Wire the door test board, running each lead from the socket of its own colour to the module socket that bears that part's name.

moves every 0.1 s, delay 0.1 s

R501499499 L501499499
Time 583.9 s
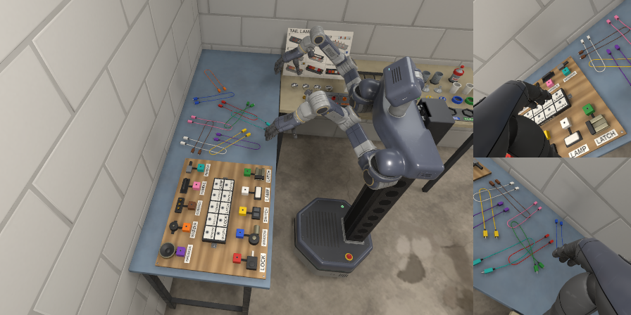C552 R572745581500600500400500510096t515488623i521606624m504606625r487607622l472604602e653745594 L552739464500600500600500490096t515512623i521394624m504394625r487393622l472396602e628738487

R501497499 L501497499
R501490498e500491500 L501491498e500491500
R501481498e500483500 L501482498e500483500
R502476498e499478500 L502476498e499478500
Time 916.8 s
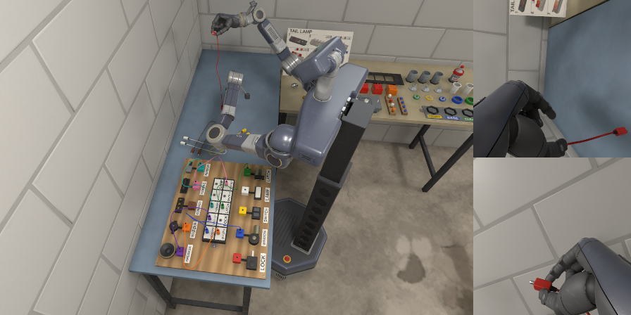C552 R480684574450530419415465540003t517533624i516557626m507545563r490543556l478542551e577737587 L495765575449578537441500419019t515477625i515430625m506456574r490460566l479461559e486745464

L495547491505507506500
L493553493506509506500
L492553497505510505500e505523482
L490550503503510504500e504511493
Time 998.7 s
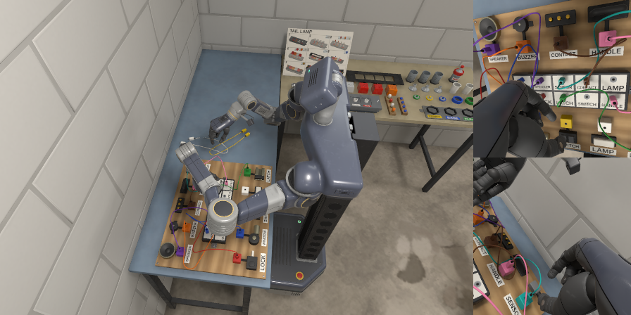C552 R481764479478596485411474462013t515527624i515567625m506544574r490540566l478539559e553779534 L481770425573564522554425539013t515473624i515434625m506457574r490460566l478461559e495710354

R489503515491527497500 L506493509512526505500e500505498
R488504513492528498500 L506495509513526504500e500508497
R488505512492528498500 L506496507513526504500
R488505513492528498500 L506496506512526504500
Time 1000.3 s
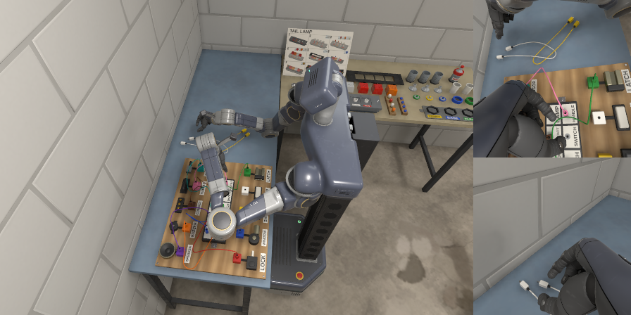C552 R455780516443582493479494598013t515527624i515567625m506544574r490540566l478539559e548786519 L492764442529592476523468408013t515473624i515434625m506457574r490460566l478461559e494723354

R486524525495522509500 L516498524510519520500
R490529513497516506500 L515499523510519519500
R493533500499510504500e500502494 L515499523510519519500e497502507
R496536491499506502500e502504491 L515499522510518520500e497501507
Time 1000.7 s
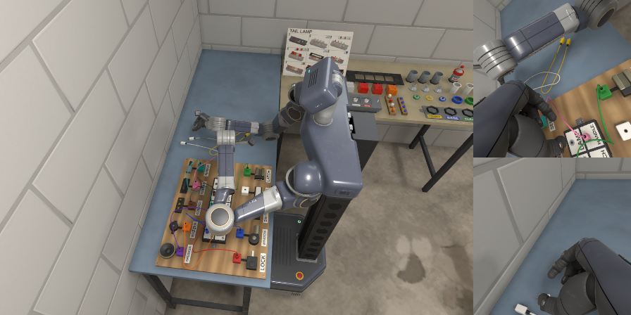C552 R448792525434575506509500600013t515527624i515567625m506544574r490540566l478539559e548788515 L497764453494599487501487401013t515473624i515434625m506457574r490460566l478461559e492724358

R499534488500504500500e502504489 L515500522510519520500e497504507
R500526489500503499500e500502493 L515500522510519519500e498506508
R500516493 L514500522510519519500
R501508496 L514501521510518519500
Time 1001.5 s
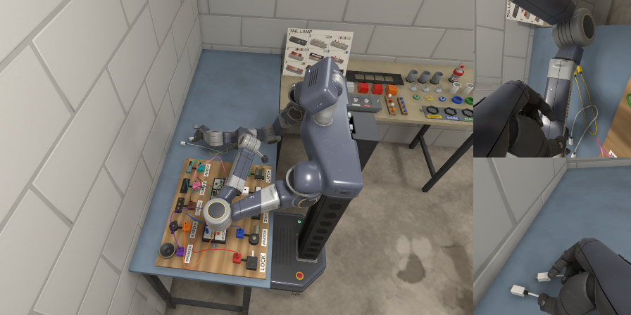C552 R447807521434574510515500599013t515527624i515567625m506544574r490540566l478539559e549789511 L506763472447580528453500412013t515473624i515434625m506457574r490460566l478461559e490729365

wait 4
R501499499 L501500499
hold
L501500499
hold
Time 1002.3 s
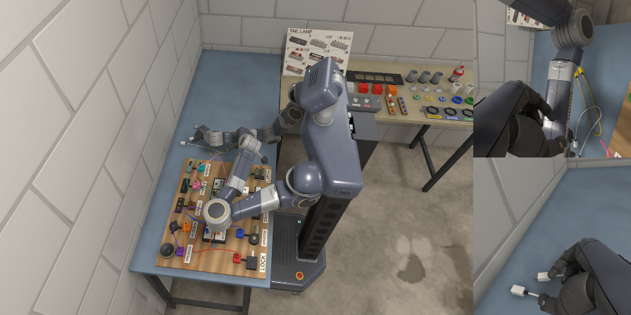C552 R447807521434574510515500599013t515527624i515567625m506544574r490540566l478539559e549789511 L506763473446579530451500413013t515473624i515434625m506457574r490460566l478461559e490729365

hold
R495501501
R488505502
R481510504500499500500
R476513505
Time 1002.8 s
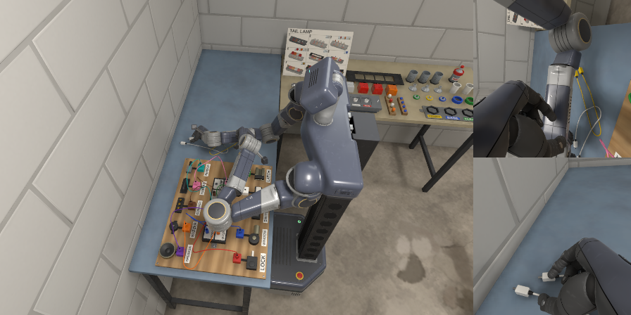C552 R443809521434574510515500599013t515527624i515567625m506544574r490540566l478539559e547788512 L506763473446579530451500413013t515473624i515434625m506457574r490460566l478461559e490729365

R477515505
R482516503
R488515502
R493514501
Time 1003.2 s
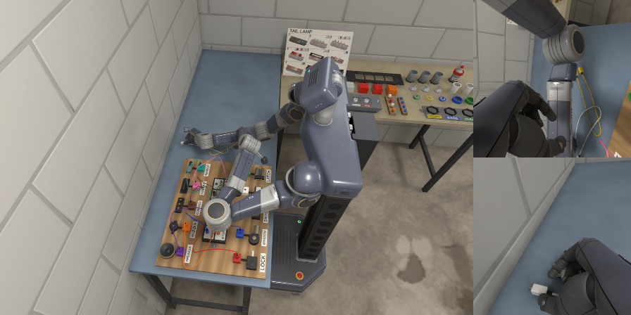C552 R433816523434575509514500599013t515527624i515567625m506544574r490540566l478539559e539785512 L506763473446579530451500413013t515473624i515434625m506457574r490460566l478461559e490729365

R497510500
R499506500
R500502500501499500500
hold
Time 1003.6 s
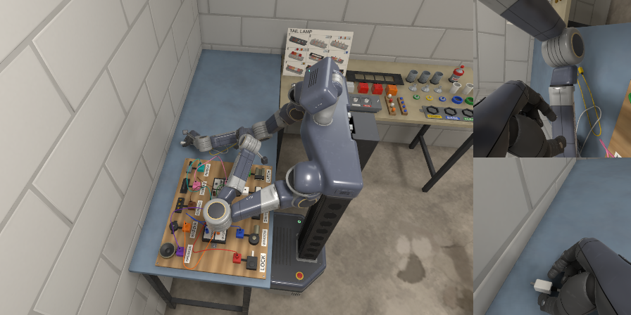C552 R432820524434574509514500599013t515527624i515567625m506544574r490540566l478539559e538784511 L506763473446579530451500413013t515473624i515434625m506457574r490460566l478461559e490729365

hold
Rt500504500i500497500
Rt500505500i500496500
hold
Rt500504500i500496500
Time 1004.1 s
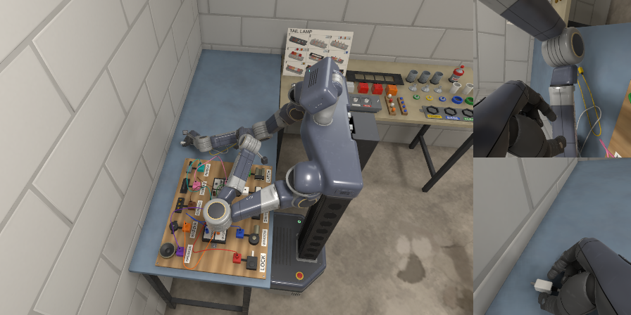C552 R432820524434574509513499599010t515530624i515565625m506544574r490540566l478539559e538784511 L506763473446579530451500413013t515473624i515434625m506457574r490460566l478461559e490729365

Rt500504500i500496500
Rt499504500i500496500
Rt499504500i500496500
Rt500503499i500497499
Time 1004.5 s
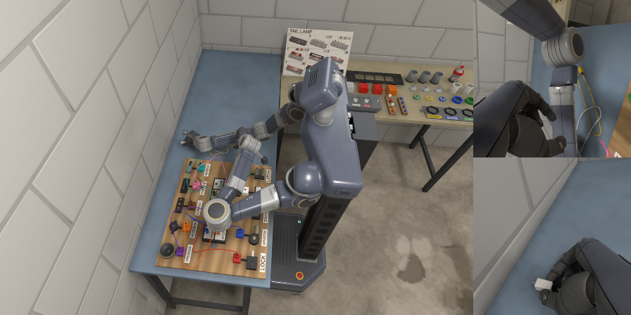C552 R432820524434574509513500599004t515534625i515561626m506544574r490540566l478539559e538784511 L506763473446579530451500413013t515473624i515434625m506457574r490460566l478461559e490729365

R501500500t501510497i502490497m500499498r500500498l501500499
Rt502516494i503484494m500500497r500500497l501500497
Rt502518493i503483493
Rt502518493i503482493m500500497r500500497
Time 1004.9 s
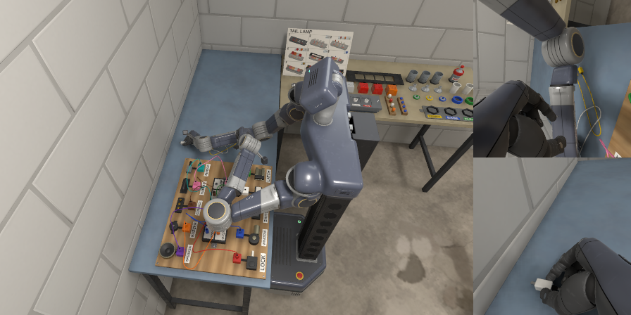C552 R432820524434574509513500599001t515535624i516559625m506544572r490540564l479539557e538784511 L506763473446579530451500413013t515473624i515434625m506457574r490460566l478461559e490729365

Rm500500497r500500497l501500498
Rm500500497l501501498
Rm500500497r500500497l500501498
R501498499t502517494i502483493m500500497r500500497l500500498 Lt500504500i500496500
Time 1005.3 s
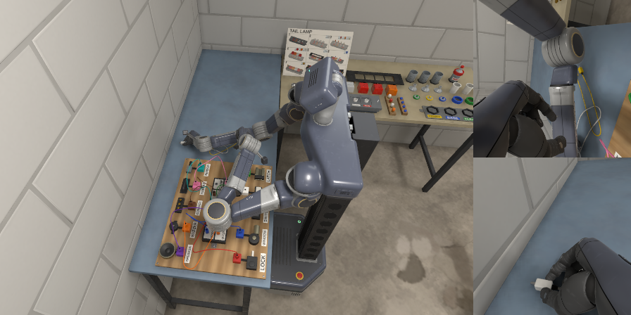C552 R432820524434574509513500599001t515536624i517559625m506544568r490540561l479540555e538784511 L506763473446579530451500413013t515473624i515434625m506457574r490460566l478461559e490729365

R501493499t502516495i502484494m500500497l500500498
R502485500500500501500t502515495i502485495m500500497r500501497l500500498e498498505
R505474500500498502500t502514495i502486495m500500497l500501498
R510464500501494503500
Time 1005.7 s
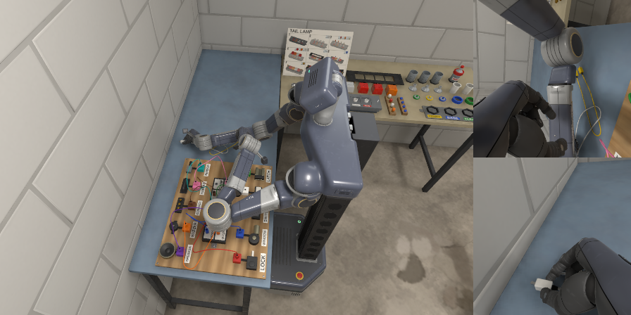C552 R432816524433574509513500599001t515536624i516559625m506544565r491541558l479540552e538784512 L506763473446579530451500413018t515477624i515430625m506457574r490460566l478461559e490729365

R519457500502489505500m500501498r499501499l500501499
R527452500503484507500t502513496i502486495l500501499
R532449500503480508500r499501499e545515502
R534449500503479509500e545513497
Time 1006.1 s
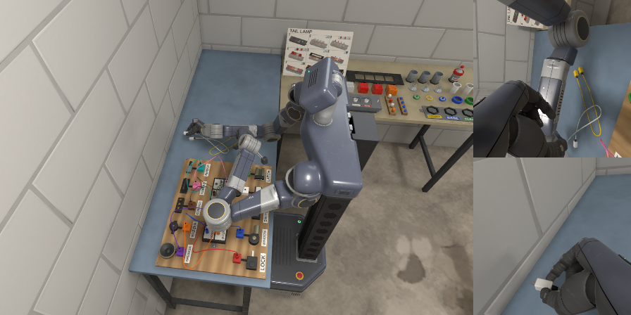C552 R441796523427568497493497600002t515535624i516559625m506545563r490542556l478542551e550789514 L506763473446579530451500413019t515477624i515430625m506457574r490460566l478461559e490729365

R534448500504479510500e541511491
R533447499504478510500e534508490 L501500501
R533447500504478510500e526505495 L502502508502500499500
R533447500504478510500e519501504 L503505518504500498500
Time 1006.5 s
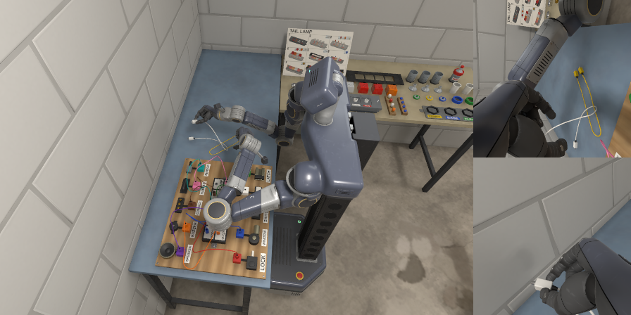C552 R454776523422559478466490593002t516535624i516559625m506545563r490542556l478542551e568794511 L506763473446579530451500413019t515477624i515430625m506457574r490460566l478461559e490729365

R532448500503479510500e514495517 L504508533508500497500
R531447501502479509500 L506510546510500497500
R530447502501479507500 L507507554511497498500
R528445502499480506500 L507501558511492499500e505528553
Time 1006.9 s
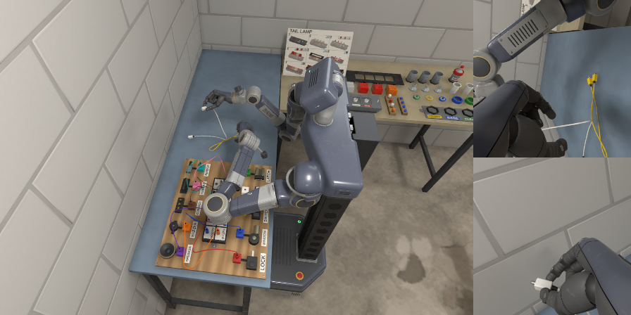C552 R469749522426548453438478575002t516535624i516559625m506545563r490542556l478542551e575792518 L508767490450577539452513413019t515477624i515430625m506457574r490460566l478461559e489738375

R526444501498480506500 L507495558507488501500e508516564
R525443501497481506500 L506490556502487503500e511501570
R524443501496481505500 L507490552494490503500e513482570
R524443500496481505500 L509492545487494502500
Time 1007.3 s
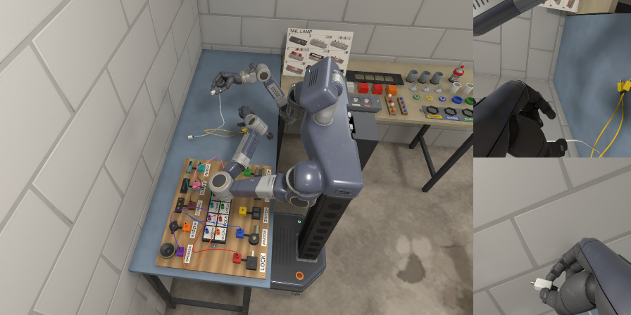C552 R481724523439541432421473555002t516535624i516559625m506545563r490542556l478542551e576779539 L510765516442574535467518407019t515477624i515430625m506457574r490460566l478461559e493745403

R524443499497481506500 L509494533487498501500
R524443499497481506500 L507495520490500500500
R523445498497482505500 L503497508
R520450497497483504500e486468518 L502498500499501500500
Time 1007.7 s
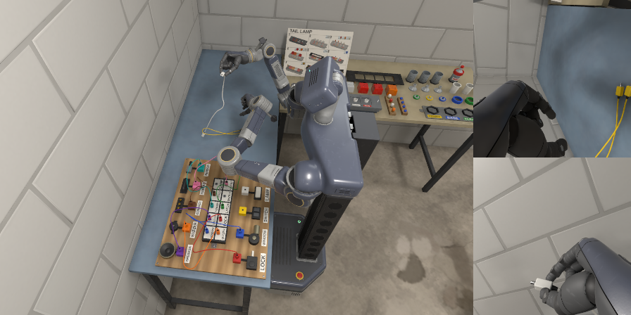C552 R492699523457533416411468533002t516535624i516559625m506545563r490542556l478542551e572764552 L513764529441578519470500405019t515477624i515430625m506457574r490460566l478461559e499734425

R515462498498487504500e490475512
R511475499498492503500 L501498499500500500500
R507488499499496501500
hold
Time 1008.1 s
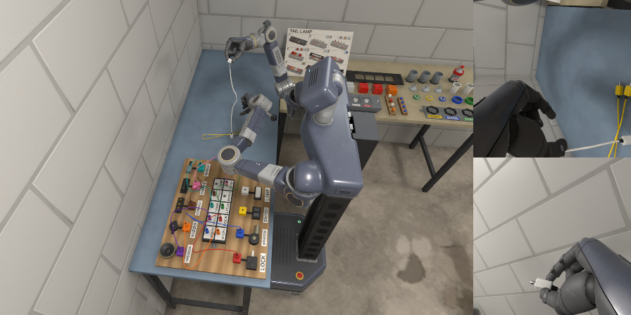C552 R498684523471529409408465518002t516535624i516559625m506545563r490542556l478542551e567752558 L513764529441578519469500405019t515477624i515430625m506457574r490460566l478461559e500734426

hold
hold
hold
hold
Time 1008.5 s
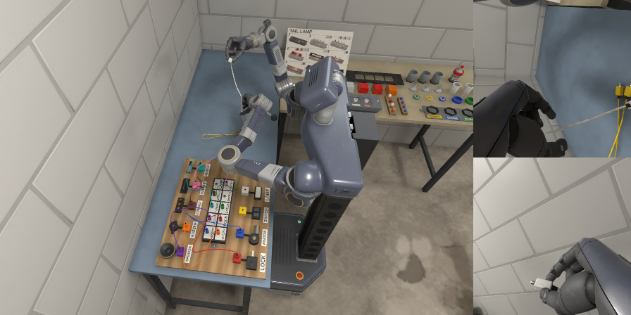C552 R499684523471529409408465518002t516535624i516559625m506545563r490542556l478542551e567751558 L513764529441578519469500405019t515477624i515430625m506457574r490460566l478461559e500734426

L501499498
R501500498
hold
hold
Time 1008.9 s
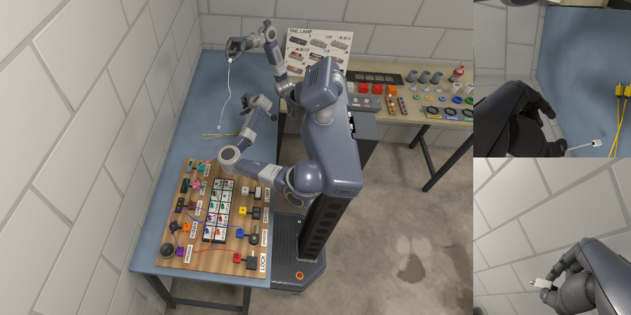C552 R498684523471529409408465518002t516535624i516559625m506545563r490542556l478542551e567752558 L513764529441578519469500405019t515477624i515430625m506457574r490460566l478461559e500734426

hold
hold
hold
hold
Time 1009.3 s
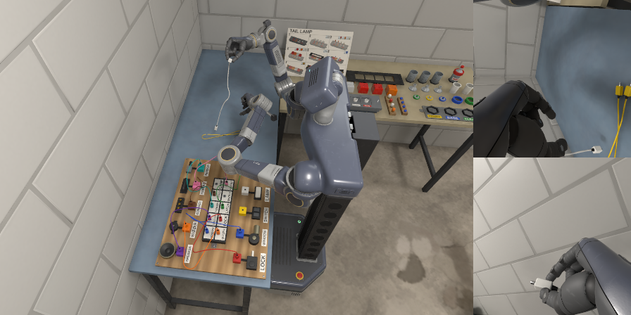C552 R498684523471529409408465518002t516535624i516559625m506545563r490542556l478542551e567752558 L513764529441578519469500405019t515477624i515430625m506457574r490460566l478461559e500734426

hold
hold
hold
hold
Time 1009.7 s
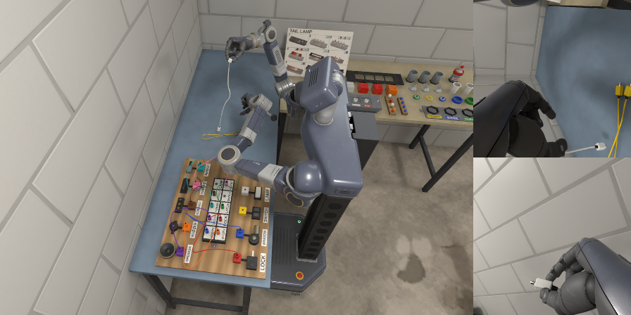C552 R498684523471529409408465518002t516535624i516559625m506545563r490542556l478542551e567752558 L513764529441578519469500405019t515477624i515430625m506457574r490460566l478461559e500734426

hold
hold
hold
hold
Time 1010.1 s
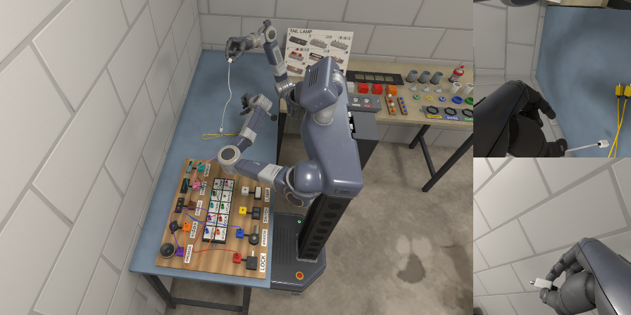C552 R498684523471529409408465518002t516535624i516559625m506545563r490542556l478542551e567752558 L513764529441578519469500405019t515477624i515430625m506457574r490460566l478461559e500734426

hold
hold
hold
hold
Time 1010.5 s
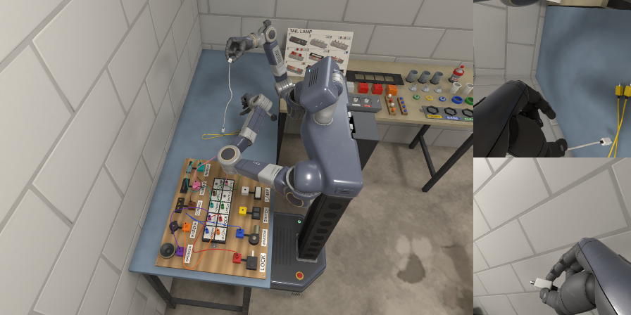C552 R498684523471529409408465518002t516535624i516559625m506545563r490542556l478542551e567752558 L513764529441578519469500405019t515477624i515430625m506457574r490460566l478461559e500734426

hold
hold
hold
hold
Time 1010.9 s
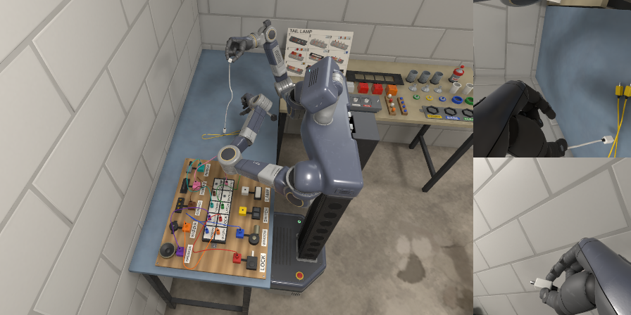C552 R498684523471529409408465518002t516535624i516559625m506545563r490542556l478542551e567752558 L513764529441578519469500405019t515477624i515430625m506457574r490460566l478461559e500734426

hold
hold
hold
hold
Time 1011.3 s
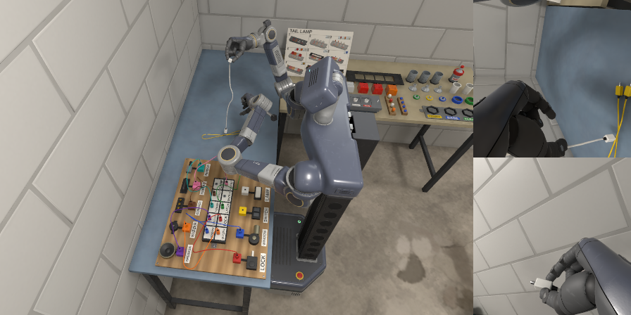C552 R498684523471529409408465518002t516535624i516559625m506545563r490542556l478542551e567752558 L513764529441578519469500405019t515477624i515430625m506457574r490460566l478461559e500734426

hold
hold
hold
hold
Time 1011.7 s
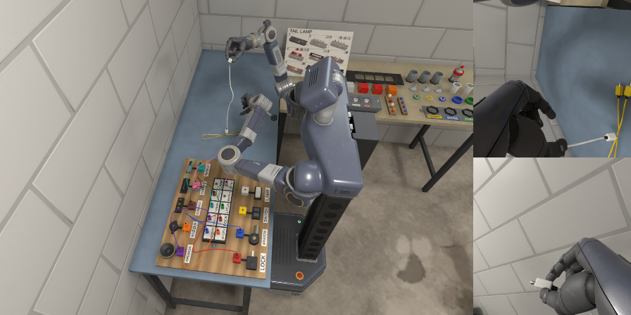C552 R498684523471529409408465518002t516535624i516559625m506545563r490542556l478542551e567752558 L513764529441578519469500405019t515477624i515430625m506457574r490460566l478461559e500734426

hold
hold
hold
hold
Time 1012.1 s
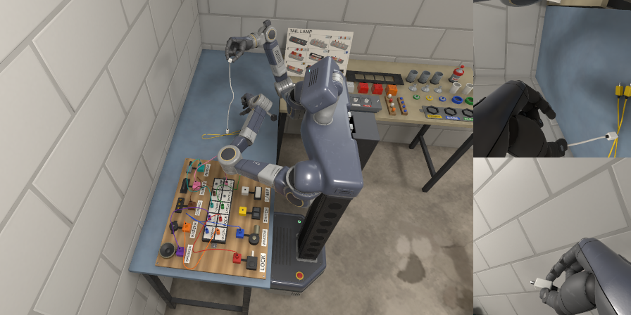C552 R498684523471529409408465518002t516535624i516559625m506545563r490542556l478542551e567752558 L513764529441578519469500405019t515477624i515430625m506457574r490460566l478461559e500734426

hold
hold
hold
hold
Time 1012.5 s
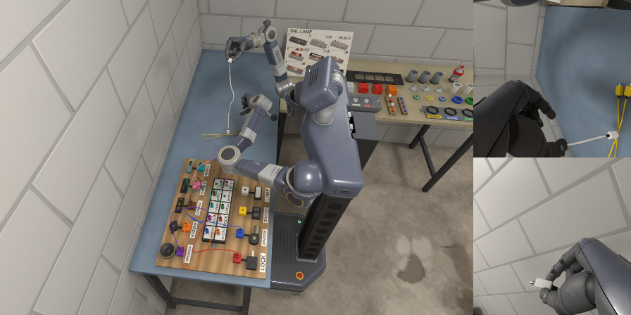C552 R498684523471529409408465518002t516535624i516559625m506545563r490542556l478542551e567752558 L513764529441578519469500405019t515477624i515430625m506457574r490460566l478461559e500734426

hold
hold
hold
hold
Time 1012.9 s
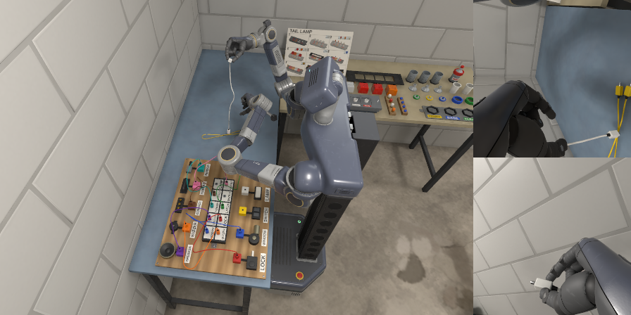C552 R498684523471529409408465518002t516535624i516559625m506545563r490542556l478542551e567752558 L513764529441578519469500405019t515477624i515430625m506457574r490460566l478461559e500734426

hold
hold
hold
hold
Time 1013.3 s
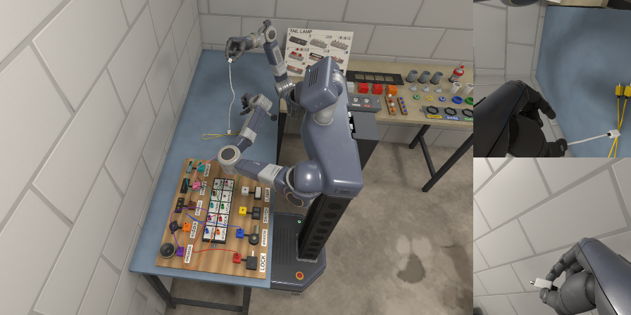C552 R498684523471529409408465518002t516535624i516559625m506545563r490542556l478542551e567752558 L513764529441578519469500405019t515477624i515430625m506457574r490460566l478461559e500734426

hold
hold
hold
hold
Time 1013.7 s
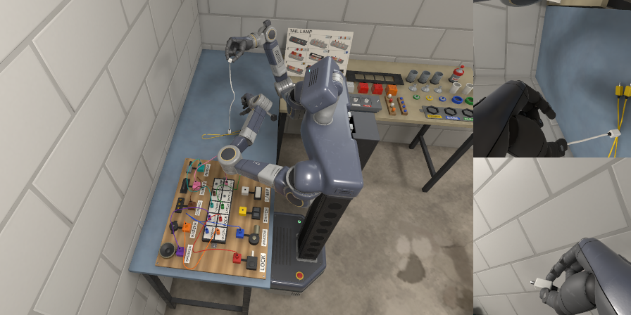C552 R498684523471529409408465518002t516535624i516559625m506545563r490542556l478542551e567752558 L513764529441578519469500405019t515477624i515430625m506457574r490460566l478461559e500734426

hold
hold
L500508499501502500500
L498520499502504501500
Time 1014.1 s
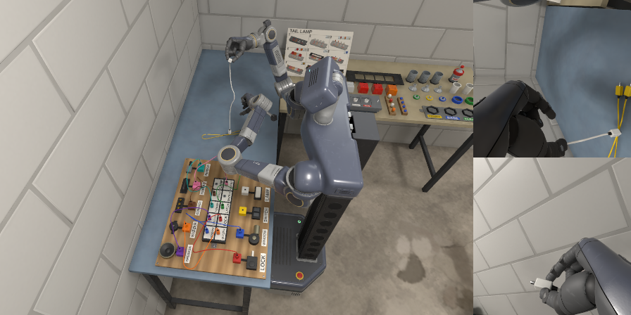C552 R498684523471529409408465518002t516535624i516559625m506545563r490542556l478542551e567752558 L513764529441578519469500405019t515477624i515430625m506457574r490460566l478461559e500734426

L494534499503506502500e497519488
L492545500503507502500
L492552501503505503500
L492555501503502505500
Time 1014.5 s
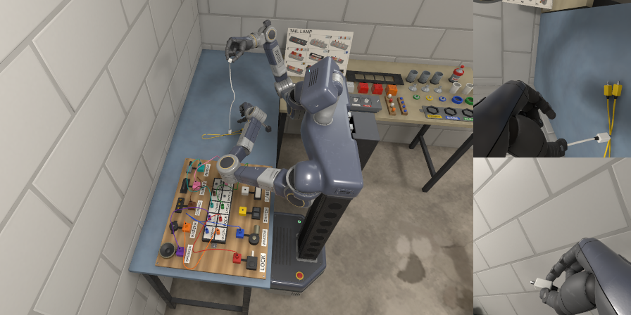C552 R498684523471529409408465518002t516535624i516559625m506545563r490542556l478542551e567752558 L510781530441576527461503408019t515477624i515430625m506457574r490460566l478461559e499742421

L493551502502496507500
L492544502501492508500e518525508
L490532503501492507500e514515509
L486520504501494504500
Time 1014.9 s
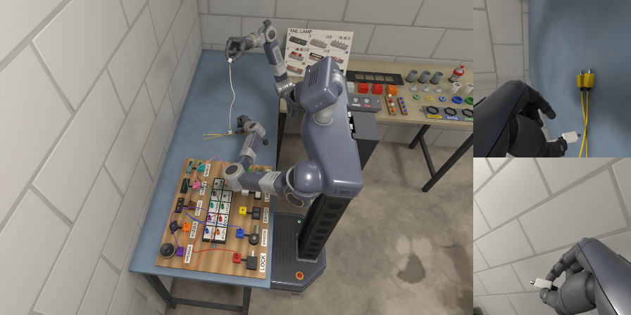C552 R499684523471529409408465518002t516535624i516559625m506545563r490542556l478542551e567752558 L505802531432569524467501406019t515477624i515430625m506457574r490460566l478461559e505755420

L484511504500497502500
L484505504
L488502503
L493500501
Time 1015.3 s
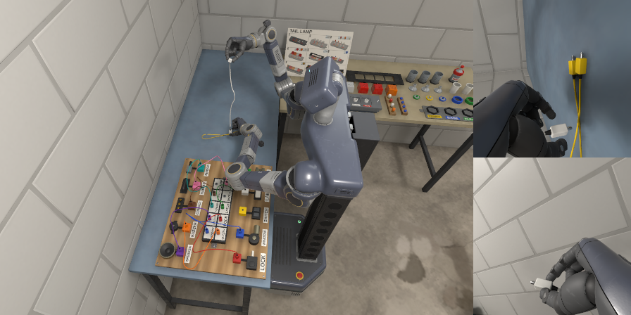C552 R498684523471529409408465518002t516535624i516559625m506545563r490542556l478542551e567752558 L498807533429567522471500404019t515477624i515430625m506457574r490460566l478461559e507757423

L497499500
hold
hold
hold
L502498498500499500500
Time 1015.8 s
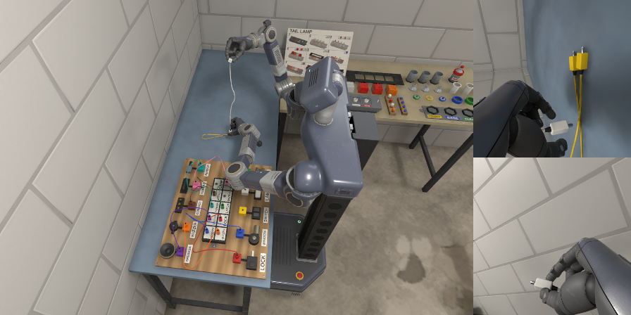C552 R498684523471529409408465518002t516535624i516559625m506545563r490542556l478542551e567752558 L496807534429567522471500404019t515477624i515430625m506457574r490460566l478461559e507757423

L503497498
hold
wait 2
Lt500494500i500505500
hold
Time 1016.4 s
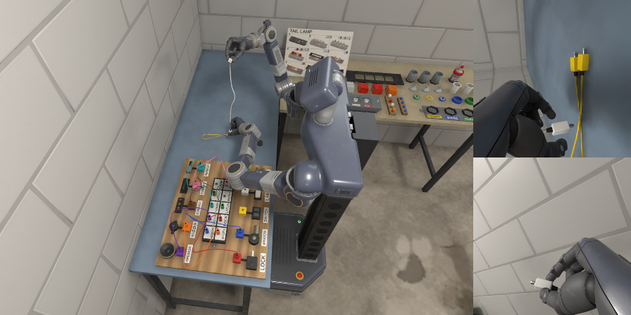C552 R498684523471529409408465518002t516535624i516559625m506545563r490542556l478542551e567752558 L497807533429567521471500404019t515477624i515430625m506457574r490460566l478461559e507757423

Lt500494500i500505500
Lt500495500i500505500
Lt500496500i500505500
Lt500496500i501505500
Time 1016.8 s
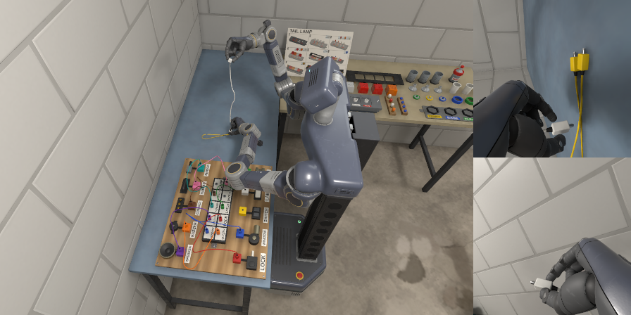C552 R498684523471529409408465518002t516535624i516559625m506545563r490542556l478542551e567752558 L497807533429567521471500404009t515470624i515435625m506457574r490460566l478461559e507757423

Lt500496500i501505500
Lt500496500i501505500
Lt500498500
Lt500495498i500505498
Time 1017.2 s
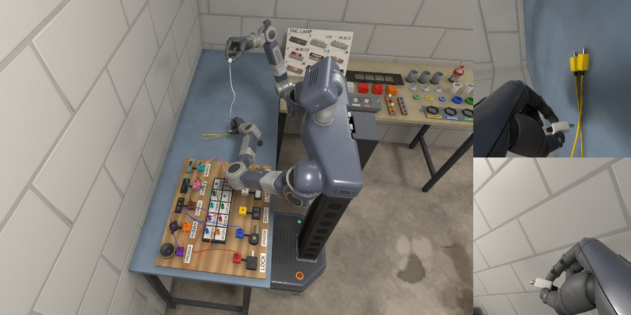C552 R498684523471529409408465518002t516535624i516559625m506545563r490542556l478542551e567752558 L497807533429567521471500404003t515467625i516440626m506457574r490460566l478461559e507757423

Lt501490496i501510496m500500497r500500497l501500498
Lt501486495i502513495
Lm500500497r500500497l501500497
Lm500500497r500500497
